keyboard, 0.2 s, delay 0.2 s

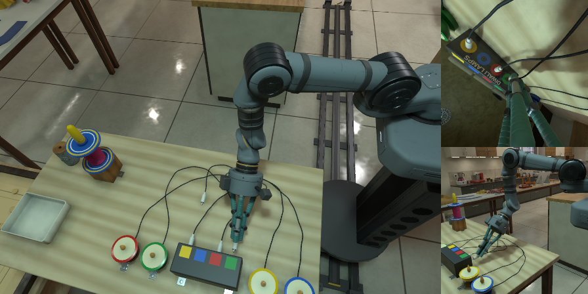R -11 804 220, -18 64 -75, 15 77 62, 9. Base. Camera 855, -6 83 56, 100 7 0

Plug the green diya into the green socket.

> s3 x9
